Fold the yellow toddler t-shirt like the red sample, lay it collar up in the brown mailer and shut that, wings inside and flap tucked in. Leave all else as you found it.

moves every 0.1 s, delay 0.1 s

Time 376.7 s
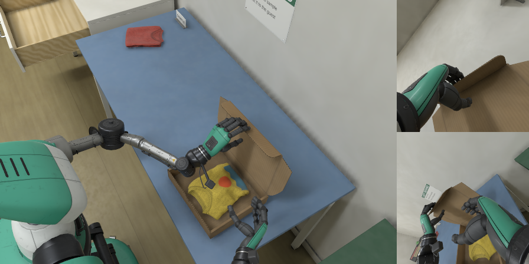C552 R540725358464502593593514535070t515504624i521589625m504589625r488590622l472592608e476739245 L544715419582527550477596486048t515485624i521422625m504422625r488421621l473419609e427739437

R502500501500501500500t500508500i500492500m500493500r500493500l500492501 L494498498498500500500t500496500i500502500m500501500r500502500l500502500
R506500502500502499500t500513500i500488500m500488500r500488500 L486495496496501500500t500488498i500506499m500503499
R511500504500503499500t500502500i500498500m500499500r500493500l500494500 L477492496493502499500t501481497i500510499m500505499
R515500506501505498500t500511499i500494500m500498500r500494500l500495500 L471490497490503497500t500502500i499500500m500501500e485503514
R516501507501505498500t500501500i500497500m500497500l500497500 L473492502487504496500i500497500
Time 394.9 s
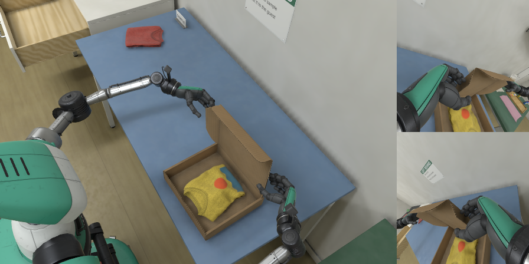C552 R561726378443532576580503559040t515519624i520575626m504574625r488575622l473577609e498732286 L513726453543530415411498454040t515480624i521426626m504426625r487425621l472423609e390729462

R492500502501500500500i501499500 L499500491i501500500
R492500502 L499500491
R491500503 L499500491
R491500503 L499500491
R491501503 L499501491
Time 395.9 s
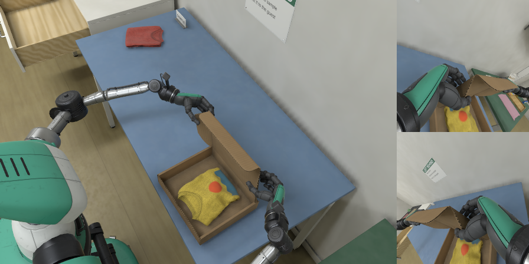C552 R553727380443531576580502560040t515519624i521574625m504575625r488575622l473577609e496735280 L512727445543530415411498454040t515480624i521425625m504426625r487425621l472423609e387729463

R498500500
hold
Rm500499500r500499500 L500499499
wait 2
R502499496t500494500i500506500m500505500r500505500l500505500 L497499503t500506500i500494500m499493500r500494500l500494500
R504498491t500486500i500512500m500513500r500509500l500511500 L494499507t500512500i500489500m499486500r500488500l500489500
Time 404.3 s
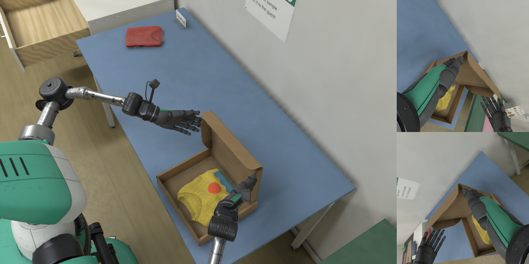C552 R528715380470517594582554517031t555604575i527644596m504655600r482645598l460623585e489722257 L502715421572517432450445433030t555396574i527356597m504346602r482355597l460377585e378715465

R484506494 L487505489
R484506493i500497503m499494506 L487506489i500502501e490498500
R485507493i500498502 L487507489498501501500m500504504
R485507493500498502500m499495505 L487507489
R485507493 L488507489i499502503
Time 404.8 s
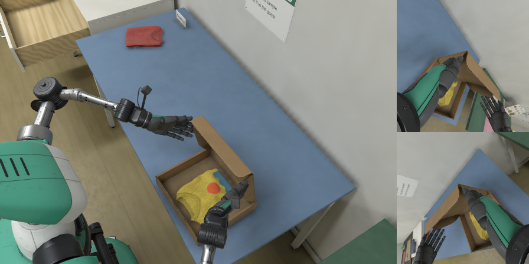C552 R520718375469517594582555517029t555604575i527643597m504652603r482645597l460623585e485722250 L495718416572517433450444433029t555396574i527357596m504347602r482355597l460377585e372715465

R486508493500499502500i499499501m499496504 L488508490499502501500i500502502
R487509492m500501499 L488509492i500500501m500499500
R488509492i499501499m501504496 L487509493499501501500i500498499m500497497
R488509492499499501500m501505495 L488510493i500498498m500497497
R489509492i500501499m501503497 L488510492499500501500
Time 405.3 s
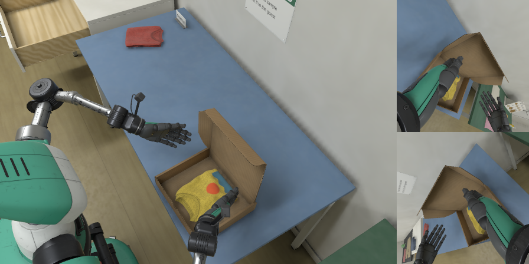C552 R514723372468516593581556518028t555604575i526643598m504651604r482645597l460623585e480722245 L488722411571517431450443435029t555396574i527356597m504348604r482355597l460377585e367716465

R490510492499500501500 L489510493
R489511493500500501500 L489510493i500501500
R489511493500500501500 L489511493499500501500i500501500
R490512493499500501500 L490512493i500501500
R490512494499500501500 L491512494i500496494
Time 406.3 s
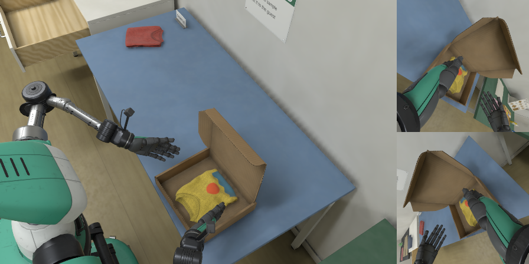C552 R504735366467518593578560517030t555604575i526643597m504653602r482645597l460623585e472719237 L479734405571517431452440436028t555396574i526359601m504347602r482355597l460377585e360719464

R498505498 L498504499500500501500i500501500
L499502499i501497496
hold
hold
Lt504502501i500498497
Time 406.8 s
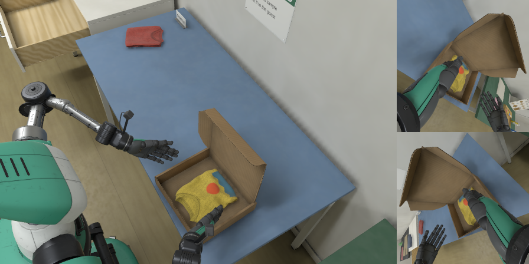C552 R503737365467517593578560517030t555604575i526643597m504653602r482645597l460623585e471719237 L478736404570517431452439436028t555396574i527359601m504347602r482355597l460377585e360719464

Lt519519511i498507506m500506506r500502503l500500501
Lt522547530i496518516m500521516r502511511l502502503
Lt500576544i496527519m500533519r504525519l505507509
Lt457591541i497525515m500535515r504531519l509513513
Lt444573523m500524508r503526513l510516514
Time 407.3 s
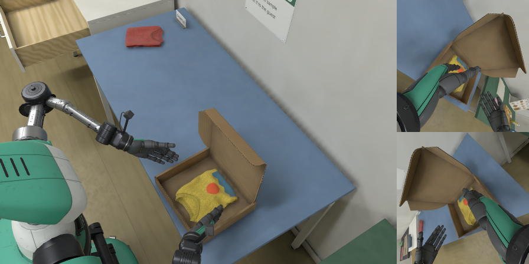C552 R503737365467517593578560517030t555604575i526643597m504653602r482645597l460623585e471719237 L478736404570517431452439436070t564468619i522386621m504379622r486378615l465383593e360719464

Lm500515503r502515506l507511509
Lt481520497
Lt489508497l501502502
Rt501500500
Rt513490505i499495506m500497503r500499501 Lt495501499
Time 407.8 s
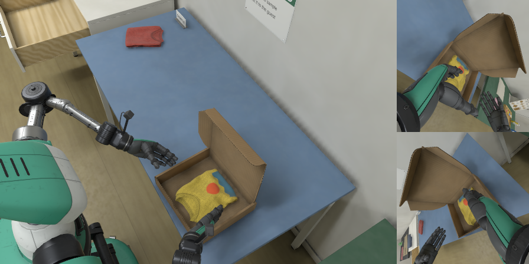C552 R503737365467517593578560517030t556604575i526643597m504653602r482645597l460623585e471719237 L478736404570517431452439436096t517512623i522394624m504394625r488392621l471396603e360719464

Rt523465522i497484516m500488512r501493507l501498502
Rt512435539i496475521m500474518r503484514l504495506
Rt476413545i496468521m500463519r504472519l508488512
Rt445417530m500465512r504470517l509488512
Rt446445512l508487510
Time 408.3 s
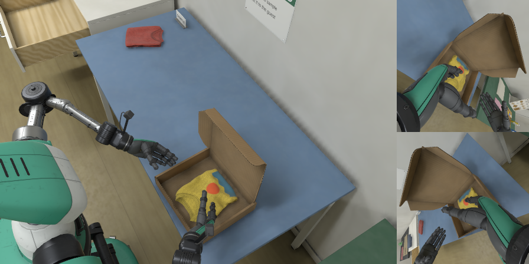C552 R503737365467517593578560517081t550517624i522610623m504616624r486618617l467613596e472719237 L478736404570517431452439436096t515512623i522394624m504394625r488392621l472396602e360719464

Rt470471499r501489504
Rt491488497l502496503
Rt494500499i500499500m500498500r500497500l501500500 Lt500496501i499504501m500502500r500502500
R503497499498501499500t495509500i499493501m500493500r500493500l501497502 L500497504501500501500t500487502i499512502m500508501r500508500l501504503
R508493497496501498500t496515501i500488501m500488500r500488500l501492504 L500494509504499502500t500482501i500516501m500513500r500513500l501509504
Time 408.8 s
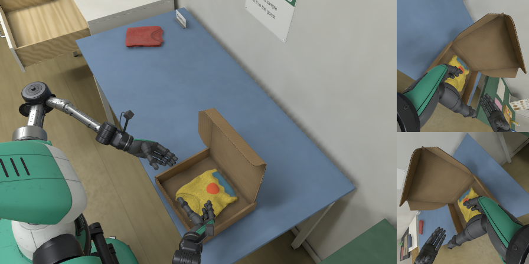C552 R504736365467518593578560516096t516492624i521604625m504604625r487605621l472603603e472719237 L478736405570518431453439436096t515508624i521398625m504396625r488395621l472396603e360719464

R515488495494502496500i500485501m500488500r500487500 L501489515507498503500t500485501i500513500m500513500r500513500
R520484494493503494500i500487500m500488500r500487500l500493503 L501486520509497504500t500488500i500510500m500512500r500513500l500508504
R524482494491504492500i500488500m500488500r500487500l500492503 L503483524510496506500t500488500i500511500m500512500r500513500l499508502
R527481494490505492500i500488500m500488500r500487500l500492502 L504481527511495507500t500487500i500512500m500512500r500513500l499512501
R528481495489505491500t499501498i500488500m499488500r500488500l500489501e515497515 L507481527512495507500t500488500i500512500m500512500r500512500l500512500
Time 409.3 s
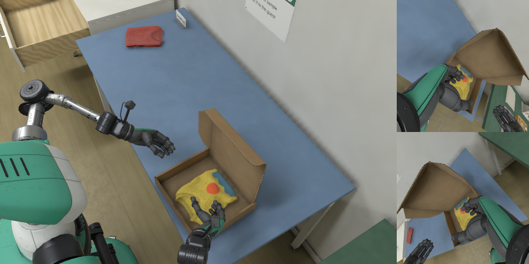C552 R513730362474532591584554505065t515505626i521584625m505587625r487586621l472591608e474719239 L479730414572532438460446426057t515488624i521417626m504415625r488415621l472412609e360716464

R529482497488505491500t500508499i500489500m499488500r500488500l500487500 L508482527513495507500i500505500m500512500r500511500l500511500
R530483499488505491500t500511500i500495500m500493500r500495500l500488500 L511484527513494507500t500498500i500505500m500505500r500505500l500505500e520489502
R530485501488505491500t500512500i500496500m500495500r500496500l500494500 L512485527514494507500t500498500i500504500m500505500r500504500l500504500e523488501
R530486504487505490500t500511500m500497500l500496500 L515487527514494508500t500496499i500505499m500501499l500502500e527487500
R530488507487506490500t500505500i500495500r500498500 L517488526514494508500t500501500i500501500m500501500r499500500l500501500
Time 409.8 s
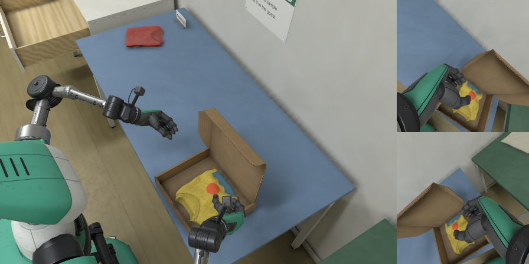C552 R528722361488553584591540488042t515516624i521572625m504573625r487573621l472575609e483719248 L484722429572553455474460412036t515478624i521428625m504427625r488427621l472425609e369711464

R530491510487506489500t500499500i500499500m500499500r500499500l500499500 L519491524514494508500t500496500i500503500m500501500r500501500l500501500
R529495513487506490500t500502500i500501500 L521494522515494507500t501487497i500507499m500504499
R528497515488505491500t501513498i500496499m500497499 L524496521514494507500t500501500i500499500m500501500r500501500
R529498517490504491500t500501500i500501500m500499500 L525498520512494506500t500504500i500497500
R529498517491504491500t499500500m500500501 L527498519511495506500e530488492
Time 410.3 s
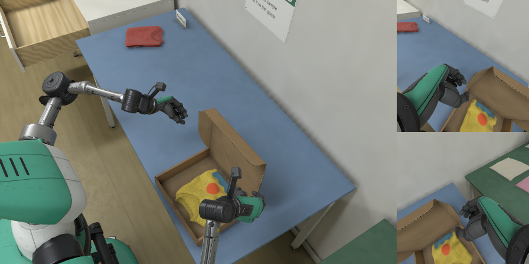C552 R544719366505571570594520473029t516525624i521568625m504570625r488572621l472574609e493716264 L495720442566571477488480403026t515472623i521432625m504430625r488428621l472426609e384706463

R528499518490505492500t499496501m500501501 L527498518511495506500
R524504519492504494500m500501500e508493529 L527503515509496504500
R519512520495502496500 L526511510505498502500
R512518519 L522518503502499501500
R505521517 L517520498
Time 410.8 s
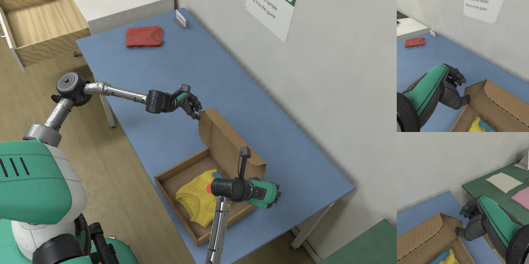C552 R557723375516579559594507466034t515522625i521571625m504571625r488572621l472574609e498714280 L509723449561578491495493400034t515477624i521429625m504429625r487428621l472426609e401703458

R500519512 L511518496
R498514508 L507514496
R498508504 L503507497
R499503502 L501503498
hold
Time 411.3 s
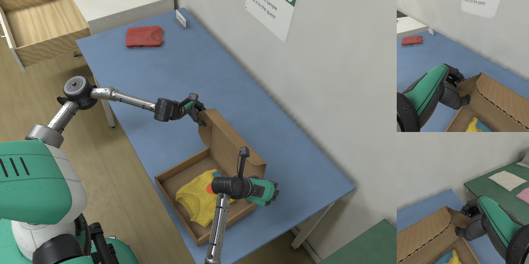C552 R558729379516579560594507466034t515522625i521571625m504571625r488572621l472574609e499717283 L513729448562578492495493400034t515477624i521429625m504429625r487428621l472426609e404705457

hold
Rt500502500i500499500m500499500r500499500l500498500 Lm500501500r500501500l500501500
Rt500506500i500495500m500495500r500495500l500495500 Lt500496500i500504500m500504500r500505500l500505500
Rl500495500 Ll500505500
Rt500505500i500495500m500495500r500495500l500495500 Li500504500m500504500r500505500l500505500
Rt500505500i500495500m500495500r500495500l500495500 Lt500497500i500504500m500504500r500505500l500505500
Rt500504500i500495500m500495500r500495500l500495500 Li500504500m500504500r500505500l500505500
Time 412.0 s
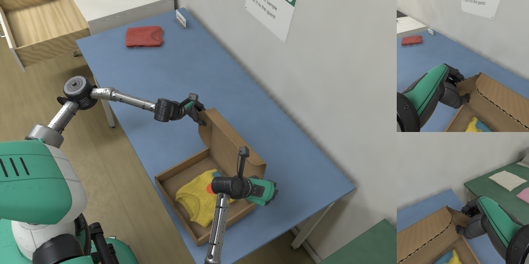C552 R558729379516579560594507466023t515528625i521566625m504567625r488567621l472569609e499717283 L513729448562578492495493400026t515474624i521433625m504433625r487433621l472431609e404706457

Rt500504500i500494500m500495500r500495500l500495500 Lt500497500i500504500m500504500r500505500l500505500
Rt500505500i500494500m500495500r500495500l500495500 Lt500497500i500504500m500504500r500505500l501505500
Rt500505500i500494500m500495500r500495500l500495500 Lt500497500i500504500m500504500r500505500l501505500
Rt500505500i500494500m500495500r500495500l501495500 Lt500497500i500504500m500505500r500505500l500505500
Rt500505500i500494500m500495500r500495500l501495500 Lt500497500i500504500m500505500r500505500l500505500
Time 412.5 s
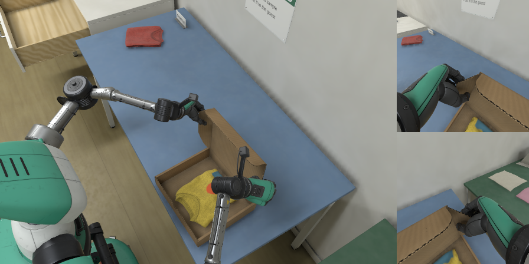C552 R558729379516579560594507466007t515535625i521557626m504558625r488559622l472560609e499717283 L513729448562578492495493400016t515470624i521439625m504439625r487442621l473440609e404705457

Rt500505500i500494500m500495500r500495500l500495500 Lt500496500i500504500m500505500r500505500l500505500
Rt500505500m500495500r500495500l500495500 Li500505500m500505500r501500500l500505500
Rt500507497i499495498m500499499r500493500l500494500 Lt500496500i500505500m500505500r500499500
Rt502517493i499491496m501497498r500498499 Lt500496500i500505500m500502500
Rt503526487i499487493m501495496r501496498 Li500505500m500499500
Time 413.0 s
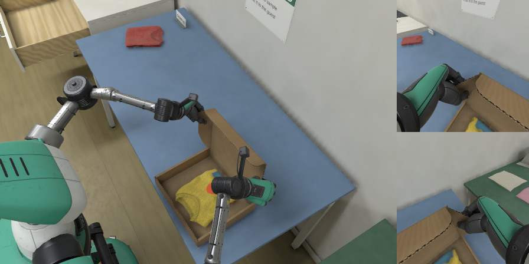C552 R558729379516579560594507466000t515538625i521552626m504553625r487552623l472552609e499717283 L513729448562578492495493400004t516465624i521446625m504446626r488444622l472447609e404706457

Rt503526488i499487494r501496498 Lt499496501
Rt503525489i498485494r501496499l500498500 Lt500499499i500502499m500501499r500501500l500502500
Rm500494498 Lt501489496i499507497m500505498r500502499l500504500
Rl500499500 Lt502481491i499512494m500507497r500503499
Rm500495498 Lt503476490i499514494m500507497r501503499
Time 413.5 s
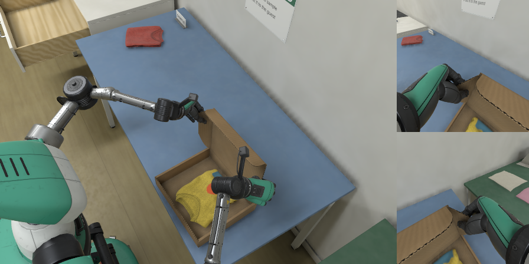C552 R558729379516579560594506466000t515540624i519552626m504553625r488552622l472549609e499717283 L513729448562578492495493400000t515462624i521448626m504447625r487445621l472449609e404706457

hold
Lr500502499
R499500500500501500500 Li498514494
hold
Lm501507497
hold
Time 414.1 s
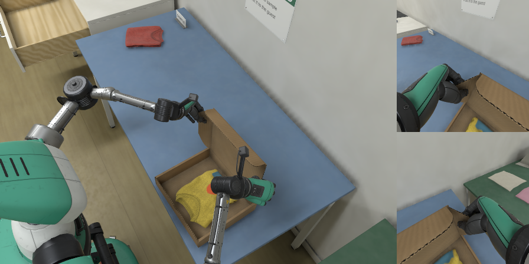C552 R558729379517579560593506465000t515540624i519552626m504553625r488552622l472549609e499717283 L513729448562578492495493400000t515461624i520448625m504447625r487446621l472451609e404705457

hold
R500499500500502500500r500496498 L500499500500498500500
R500499500501504500500 L500499500499496500500
R499498501501507501500 L501498499499494499500
R498498502501509501500 L502498499499493499500
R498498502501511502500 L503498499498492499500
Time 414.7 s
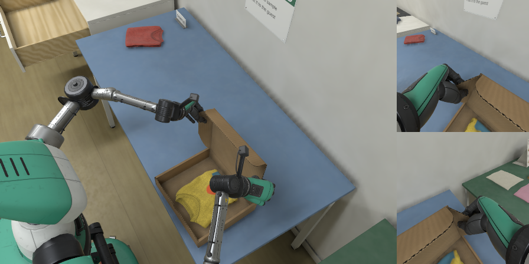C552 R558729379520578559592507460000t515539624i519552626m504553625r487552622l472549609e499717284 L513729448562578494500493400000t515461624i519448625m505447625r487446621l472451609e405705456

R498498503501512502500 L505498499498491499500
R499499505502512502500 L506499498498490500500
R500499507502511502500e501494517 L508499498497490500500
R500499507502511502500 L509499498497491499500e515496490
R500499508501511502500 L510499498497491499500e515495489
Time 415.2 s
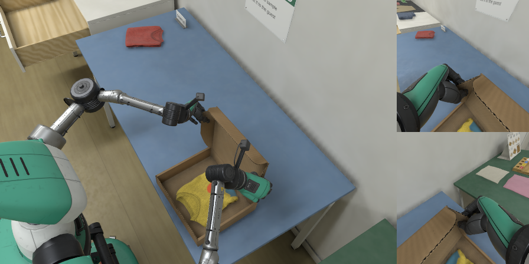C552 R558729382530577556581511442000t515540624i519552626m504553625r487552622l472549609e500715293 L516729448563578502517489402000t515461624i519448625m505447625r487447621l472451609e413704452

R499499509502510501500 L510499498498491499500
R499500510502510501500 L510500497498492499500
R499501510502510501500i501483492m500496498 L510501496498493498500
R499501510502509501500 L510501495498493498500
R498501510502508501500 L509502495498494499500t503480491i501516493
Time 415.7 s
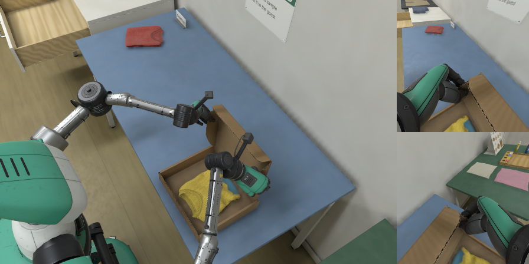C552 R559729384538577552569514429000t515540624i518553626m504553625r487551621l472549609e500714300 L520729448564577509530485406000t515460623i519447626m505447625r487448620l472451609e419703447

R498501509502507501500i503481491 L508502495498495499500
R498502508502504501500 L507501495499497499500
R498502507502502501500t503523490i502481492 L506501495499498499500t499480491i496515494
Ri499483494 L505500495
hold
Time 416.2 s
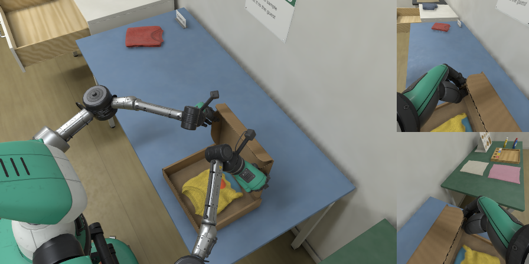C552 R560730387543576549560517421000t516541624i521555626m504554625r487551621l472549609e499714307 L523730448563576514540483410000t519460623i525446626m505447625r487448620l472451609e424704443

R497500505 L502500495500502499500i495517492m500508496
hold
Rt499522490i496484493
Li502519492
hold
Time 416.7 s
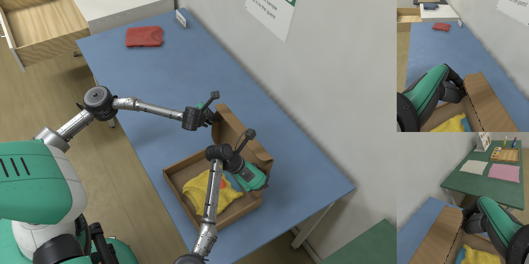C552 R560730387543576549559517421000t518541624i524555627m504554625r487551622l472549609e499714307 L524730448564576514540483410000t517460623i516446626m504447625r487448620l472451609e424704443

R496500504501499500500t499522490i496481492r501496498 L501500495
R494500502502499498500 L499501494500502498500
R491501500503498497500 L496502492501502496500t499481492
R488503498504498495500 L493503490502502494500
R486504497504498494500 L490504489503502493500
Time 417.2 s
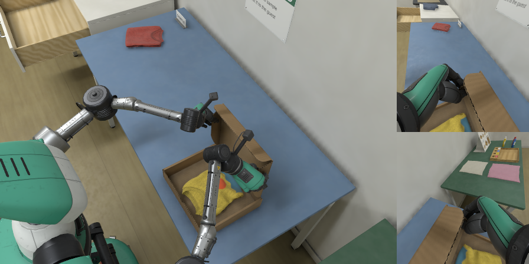C552 R558730386546574550560516422000t517541624i521555627m503554625r487551621l472549609e499715304 L522730447566574516539484410000t517460623i518445626m505446625r487448620l472451609e422705445

R484505497505498493500 L488505488503502492500
R483506496506498493500 L488506487504501492500
R483508496506498493500t498521490i498482492r501497499e501507481 L488507487504501491500t498482492e489503509
R483508496505498493500 L488508487504502491500
R484509496505498493500i499480492 L488508488504502491500
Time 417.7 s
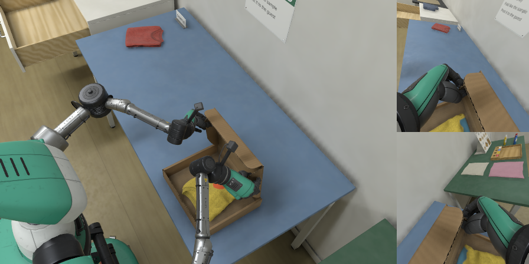C552 R552732383554564555562514423000t517541624i521555627m503554625r487551621l472549609e500719296 L517732444574564521538486409000t517460623i518445626m505446625r487448620l472451609e417706449

R484510496506498493500i500478491 L488509488504502492500
R484511496506498492500 L489509488504502492500
R484511496506498492500i502479491m501494498 L489510488504502492500t497482492i501520491m500509495e494523506
R484511496505498492500i497482493 L489511488504502491500e494536506
R485511497505498492500 L489511488504502491500t496482492i500518492e494540504
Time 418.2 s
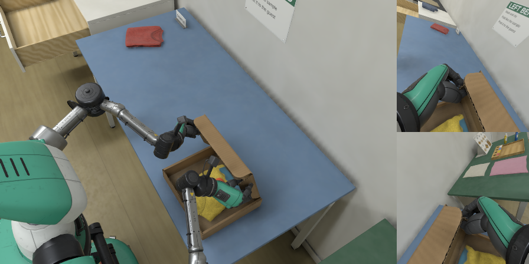C552 R545735379563549560564511424000t517541624i521555627m504554625r488551621l472549609e499723287 L509736439583550526536488407000t517460623i521445626m504447625r487448620l472451609e413715453

R485512497505498492500t497521491i500478491e497515490 L490510488505502491500i498515494e494537502
R486513497506498493500i502477489e496521491 L491510489505502491500t495482492i499518492e494535500
R487513497505498494500i501478490e496521492 L492511490504502492500i502521491m501509496e493532500
R488511498504498494500i499481492e496517493 L493509491504502493500i497516493e494526499
R490509501504498495500e497514496 L495506491503502494500t495482492i493513495e496519498
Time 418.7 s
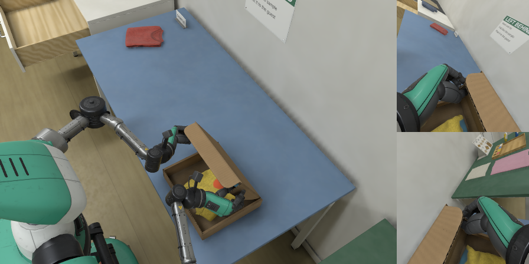C552 R540739376569537563565509424000t517541624i521555627m504554626r488551621l472549609e498730283 L504740436588537529535491407000t517460623i527445626m504447625r487448620l472451609e410729454

R493506502503498497500e497511497 L497504492502502496500i497519492e497513498
R495503503i492485494e498507499 Lt498483493i499521491
L501501495
Ri492483492 L502501495500503499500
Rt497520491i495479491 Li498519492
